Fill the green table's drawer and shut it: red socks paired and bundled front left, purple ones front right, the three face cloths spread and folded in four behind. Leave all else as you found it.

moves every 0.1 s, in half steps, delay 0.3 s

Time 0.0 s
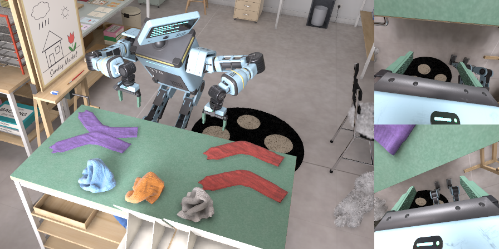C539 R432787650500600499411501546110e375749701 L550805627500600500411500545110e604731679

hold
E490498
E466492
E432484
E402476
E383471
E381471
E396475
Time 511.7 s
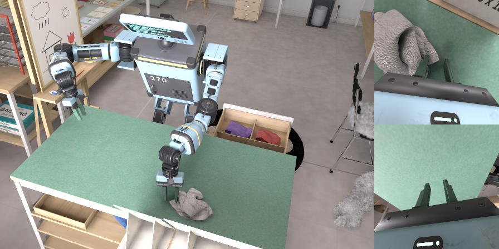C539 R379772596525597492530500596032e343726675 L497803492505596472401509514036e532739574

L500506500
L502506499500500500493
L504504499
L506502498500500500486
L508500500
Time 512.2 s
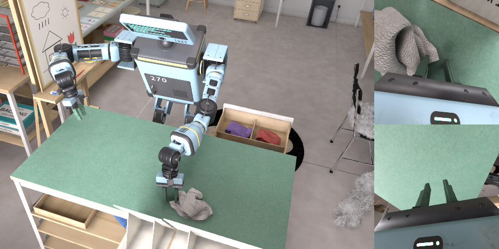C539 R379772596525597492530500596032e343726675 L497804492505596472401509514036e531740574

L508502500500500500490
L508504498500500500490
L506506498500500500496
L508508500
L508508500501500502495
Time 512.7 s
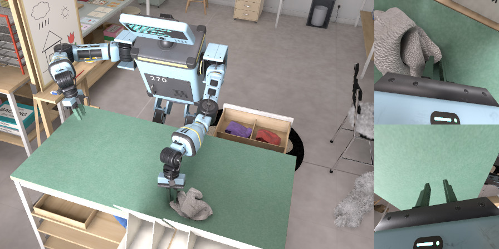C539 R379772596525597492530500596032e343726675 L499805492505596472401509514015e533741574

L510508499
L508510500
hold
hold
hold
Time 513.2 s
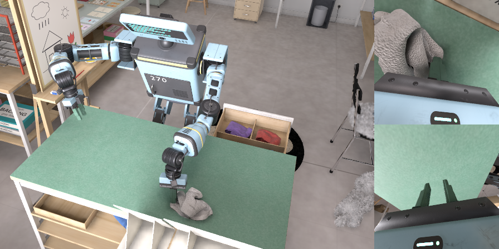C539 R379772596525597492530500596032e343726675 L500805492504596471401508514000e535741574

L503498503501504498500
L502486508503508497510
L497470511506512498507
L494458514508518498505
L496464516507522496500
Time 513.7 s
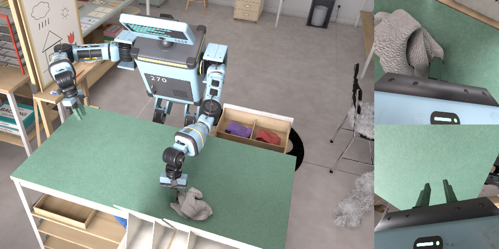C539 R379772596525597492530500596032e343726675 L501804492504596472402509515000e536741574

L502478514507524496507
L504486513509526495500
L504486515509528493506
L505488517507530494500
L507490517507530496506
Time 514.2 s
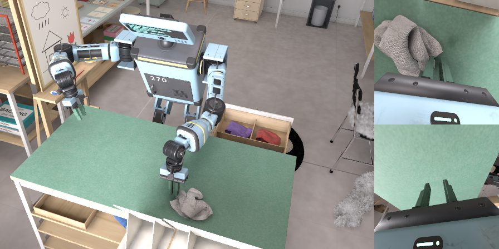C539 R379772596525597492530500596032e343726675 L500796496502598478407510535015e540737573

L507492517509530493500
L505492519509530493506
L508494521509528493500
L509496518509528493506
L510498520509530493500
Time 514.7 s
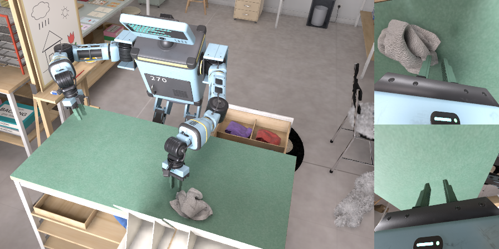C539 R379772596525597492530500596032e343726675 L502793500502599484420511559027e543736572

L510498520507528494503e516492498
L509498516507522496500
L507498510505516496500
hold
L501500502500502500500
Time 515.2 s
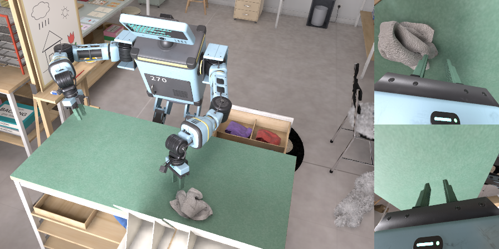C539 R379772596525597492530500596032e343726675 L504792506505599491442510581042e547735572

hold
hold
L498504494500506500500
L497510488500514500500
L496518487498522501500
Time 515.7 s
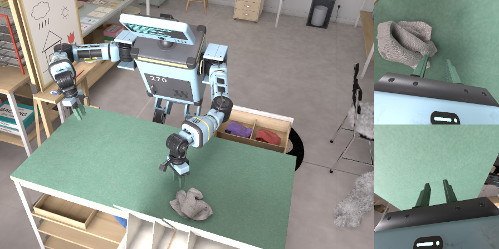C539 R379772596525597492530500596032e343726675 L505792507505600493446509584042e548734572

L497524488498526501500
L498528492498516501500
L497530497
L500526500
L500520500
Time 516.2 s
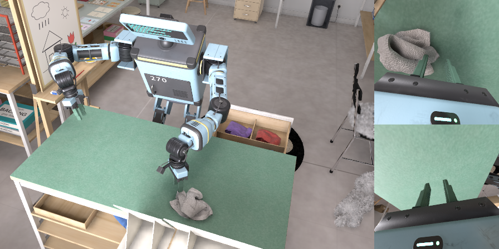C539 R379772596525597492530500596032e343726675 L504796504504600491461510592042e546736572

L500510500
hold
hold
L500502500
L500504500
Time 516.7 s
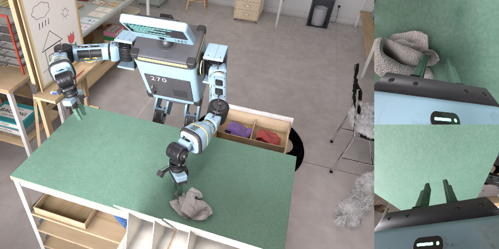C539 R379772596525597492530500596032e343726675 L504802504504599491461510592042e545739573

L500506500
L500508500
L500508500
L500506500
L500506500
L500508500
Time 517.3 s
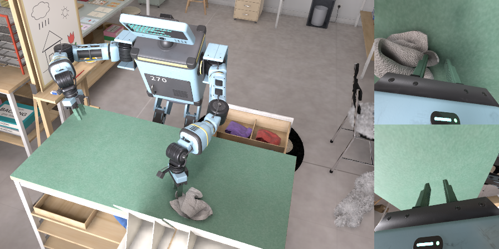C539 R379772596525597492530500596032e343726675 L504803504504599490461510592042e545740573

L501506498500502500493
hold
L503502495500500500492
L502502493
L502500493502500499494
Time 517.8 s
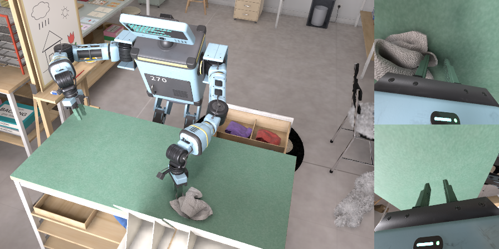C539 R379772596525597492530500596032e343726675 L504804504504599490462510592035e544740573

L502500493
L502500493500500500490
L502502493498500501490
L502504493500500500496
L502508493
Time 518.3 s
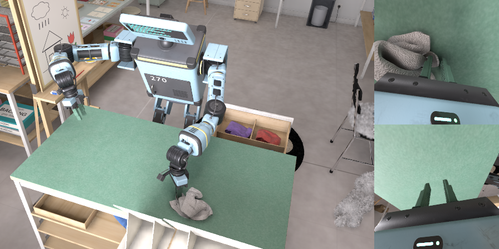C539 R379772596525597492530500596032e343726675 L505805502504600491462510592015e541740573

L502508493500500500495
L505508495
L505510495
hold
L501508498
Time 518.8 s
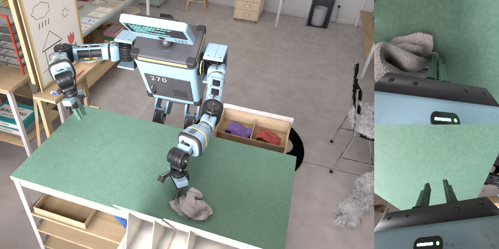C539 R379772596525597492530500596032e343726675 L506805501504600491462510592003e538740573

hold
L502508499
hold
hold
L502492501
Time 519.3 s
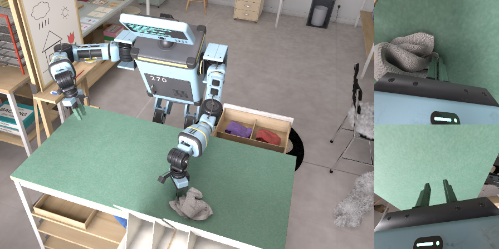C539 R379772596525597492530500596032e343726675 L506805500504599491462510592003e537740573

L501472504502500499500
L498448507504502501500
L495430512505504503500
L494424514505504503500
L494426514504504501500
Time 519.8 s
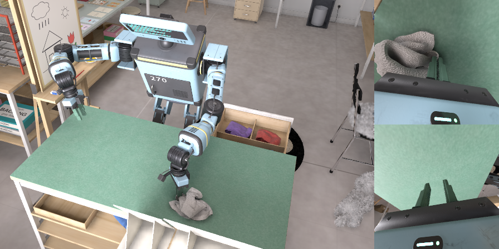C539 R379772596525597492530500596032e343726675 L506801501504600492462509592003e539739573

L490428515504506501500
L487428518504508501500
L485428521502508499500e506464498
L484430523502508499500e506462500
L482430526504508501500
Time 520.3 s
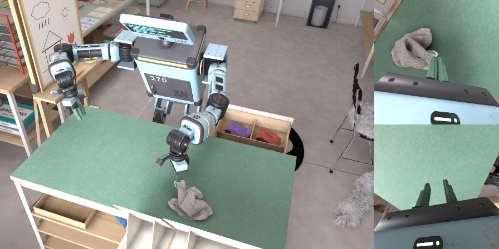C539 R379772596525597492530500596032e343726675 L503781504502600495467505594003e543731572

L479430527504506501500
L475430528502508501500
L475432530502508499500
L473436530502508499500
L471436531502508501500
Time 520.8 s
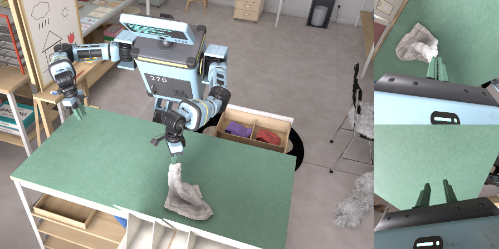C539 R379772596525597492530500596032e343726675 L499763510501600497472503596003e544721572

L469438532504508501500
L469440530502508499500e477462507
Re500498500 L467440530502508499500e477452513
L467438530502510499500e473448516
L461434532500510500500e468446519
